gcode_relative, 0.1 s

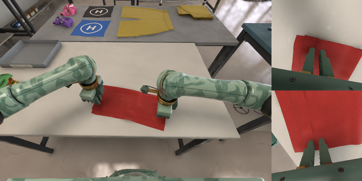R 385 -110 31, 0 0 -100, 98 -20 0, 12. L 449 178 33, -1 0 -100, 98 -19 -1, 12. Base. Head 0 54. Camera 159 0 515, 59 0 -81, 0 -100 0

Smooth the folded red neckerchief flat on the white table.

T1 G91 G1 X0.3 Y0.0 Z-3.5
T2 G91 G1 X0.2 Y0.0 Z-3.3
